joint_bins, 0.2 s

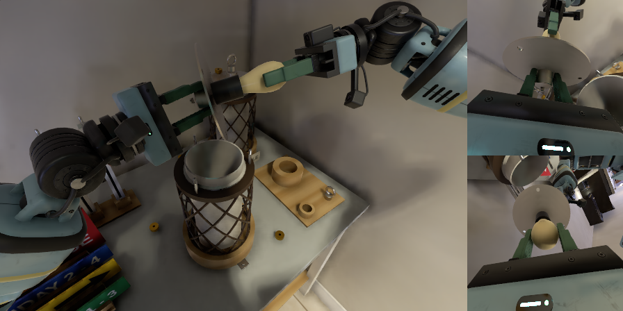R joints 113 54 -75 91 -27 61 137, 529 -152 1206, 1 97 -26, -94 9 32, 46. L joints 69 19 -38 115 -125 37 112, 528 -42 1179, 47 -88 9, -27 -24 -93, 33. Torso joints 437. Base. Head -12 41. Camera 180 -18 1356, 74 -16 -66, -21 -98 0

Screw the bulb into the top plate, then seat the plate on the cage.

128 128 128 128 128 128 128 87 128 128 128 129 126 130 129 111 128 128 128 128 128 128
